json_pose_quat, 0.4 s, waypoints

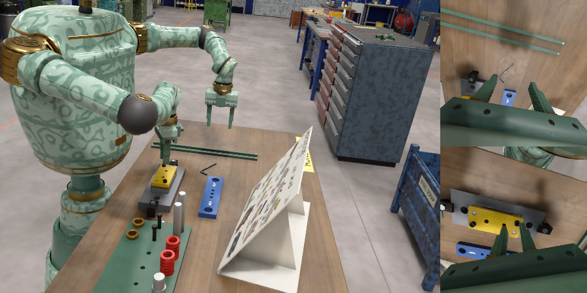R 277 52 97, 0 0 -100, -66 75 0, 25. L 382 270 164, 1 -1 -100, 97 25 0, 66. Base. Camera 786 -957 663, -28 87 -42, 94 34 9
{"right": {"position": [0.277, 0.052, 0.097], "rotation": [0.001, 0.354, -0.935, -0.001], "gripper": 0.025}, "left": {"position": [0.382, 0.270, 0.164], "rotation": [0.007, 0.613, 0.790, -0.003], "gripper": 0.066}, "base": [0.000, 0.000, 0.000]}

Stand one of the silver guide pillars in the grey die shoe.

{"right": {"position": [0.346, -0.042, 0.138], "rotation": [0.004, 0.362, -0.932, 0.002], "gripper": 0.027}, "left": {"position": [0.382, 0.269, 0.164]}}
